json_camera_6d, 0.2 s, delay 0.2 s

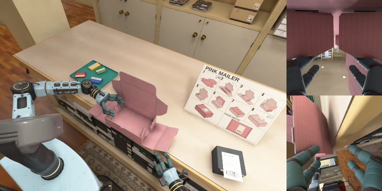R 77 308 771, -43 -55 72, -3 80 59, 59, tips 18 -37 131, 19 38 131, -19 38 131, -19 -38 131. L -148 72 878, 82 55 -16, 53 -63 56, 64, tips 18 41 131, 19 -39 131, -19 -41 131, -19 41 131. Base. Camera 1701, 2 -66 -75
{"right": {"position": [0.077, 0.308, 0.771], "rotation": [0.903, -0.231, 0.362, -0.032, 0.804, 0.594], "gripper": 0.059, "thumb": [0.018, -0.037, 0.131], "index": [0.019, 0.038, 0.131], "middle": [-0.019, 0.038, 0.131], "ring": [-0.019, -0.038, 0.131]}, "left": {"position": [-0.148, 0.072, 0.878], "rotation": [-0.210, 0.547, 0.811, 0.531, -0.632, 0.564], "gripper": 0.064, "thumb": [0.018, 0.041, 0.131], "index": [0.019, -0.039, 0.131], "middle": [-0.019, -0.041, 0.131], "ring": [-0.019, 0.041, 0.131]}, "base": [0.000, 0.000, 0.000]}

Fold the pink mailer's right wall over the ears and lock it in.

{"right": {"position": [0.045, 0.259, 0.738], "rotation": [0.768, -0.246, 0.592, -0.058, 0.893, 0.446], "gripper": 0.061, "thumb": [0.018, -0.039, 0.131], "index": [0.019, 0.038, 0.131], "middle": [-0.019, 0.039, 0.132], "ring": [-0.019, -0.038, 0.131]}, "left": {"position": [-0.147, 0.077, 0.883], "rotation": [-0.198, 0.555, 0.808, 0.530, -0.632, 0.565], "gripper": 0.067, "thumb": [0.018, 0.042, 0.131], "index": [0.019, -0.041, 0.131], "middle": [-0.019, -0.041, 0.131], "ring": [-0.019, 0.041, 0.131]}, "base": [0.000, 0.000, 0.000]}
